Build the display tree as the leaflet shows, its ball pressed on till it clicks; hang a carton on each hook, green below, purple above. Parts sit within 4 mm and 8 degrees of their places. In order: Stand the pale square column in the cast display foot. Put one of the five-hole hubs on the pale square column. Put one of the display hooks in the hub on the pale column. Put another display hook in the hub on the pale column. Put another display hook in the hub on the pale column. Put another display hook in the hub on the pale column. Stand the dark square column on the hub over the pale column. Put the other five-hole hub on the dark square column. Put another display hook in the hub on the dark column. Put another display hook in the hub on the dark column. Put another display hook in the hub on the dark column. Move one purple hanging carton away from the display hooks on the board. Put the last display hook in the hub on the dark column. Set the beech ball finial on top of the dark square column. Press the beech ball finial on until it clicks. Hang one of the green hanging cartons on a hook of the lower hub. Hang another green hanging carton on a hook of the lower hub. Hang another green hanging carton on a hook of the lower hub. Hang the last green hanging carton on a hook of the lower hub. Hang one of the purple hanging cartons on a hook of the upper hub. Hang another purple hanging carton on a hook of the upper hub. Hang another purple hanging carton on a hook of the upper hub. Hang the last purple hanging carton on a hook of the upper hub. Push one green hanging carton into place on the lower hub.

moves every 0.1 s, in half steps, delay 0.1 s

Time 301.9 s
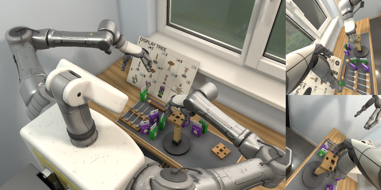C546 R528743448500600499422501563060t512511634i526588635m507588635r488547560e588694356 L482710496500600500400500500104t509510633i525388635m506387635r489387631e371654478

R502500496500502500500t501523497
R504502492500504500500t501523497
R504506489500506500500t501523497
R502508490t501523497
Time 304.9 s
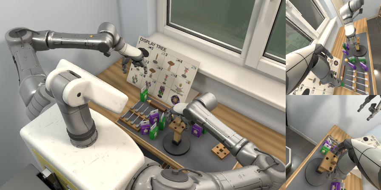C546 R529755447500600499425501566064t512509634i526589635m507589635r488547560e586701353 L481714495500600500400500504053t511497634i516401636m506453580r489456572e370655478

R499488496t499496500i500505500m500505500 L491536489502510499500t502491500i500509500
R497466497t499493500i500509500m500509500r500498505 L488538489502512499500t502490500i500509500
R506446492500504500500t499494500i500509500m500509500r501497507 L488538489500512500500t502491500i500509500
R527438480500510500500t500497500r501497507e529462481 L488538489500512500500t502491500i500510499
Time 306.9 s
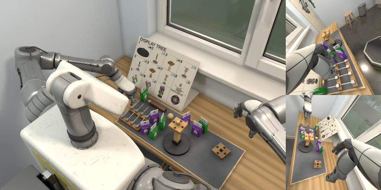C546 R585710410500600501482499598081t511502634i526600635m507600635r489544571e601665298 L469758487500600501413500549009t516468634i517431636m507453581r489456572e370676476

L487540490500512500500
L487538490500512500500
R497498497 L487538490500512500500
L488538492500512500500e514520501
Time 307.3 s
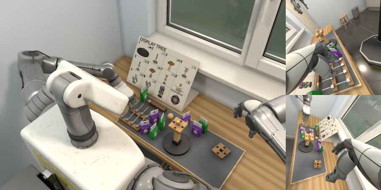C546 R585710410500600500482500598081t511502634i526600635m507600635r489544571e601665298 L466767485501600500418500557009t516468634i517431636m507453581r489456572e371681476

L489538491501512502500
L492534494503508500500
L495530494500504500500
L495524497500502500500
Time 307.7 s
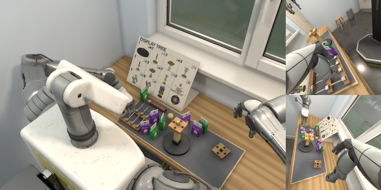C546 R585710410500600500482500598081t511502634i526600635m507600635r489544571e601665298 L465776484500600501422500563009t516468634i517431636m507453581r489456572e373685476

L497516497
L499508498
hold
hold
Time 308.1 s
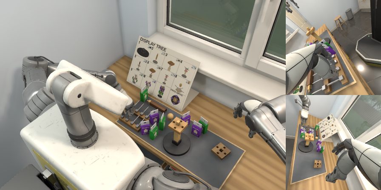C546 R585710410500600500482500598081t511502634i526600635m507600635r489544571e601665298 L464779484500600501422500563009t516468634i517431636m507453581r489456572e374688475

hold
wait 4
L500514500502502499500
L501528502
L500532500
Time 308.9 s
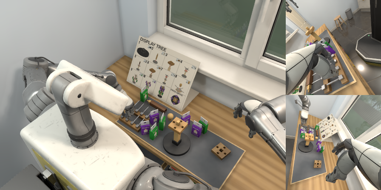C546 R585710410500600500482500598081t511502634i526600635m507600635r489544571e601665298 L464781484501600501423500564009t516468634i517431636m507453581r489456572e374689475

L499528498
L500516497
hold
hold
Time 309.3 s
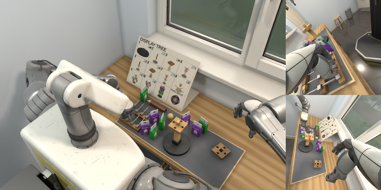C546 R585710410500600500482500598081t511502634i526600635m507600635r489544571e601665298 L465786484501600501423500564008t516466634i517431636m507453581r489456572e376693474

Lt500503501
Lt500500501i500503500
Lt500497501i500506500
Lt501495500
Lt501494500i500501500
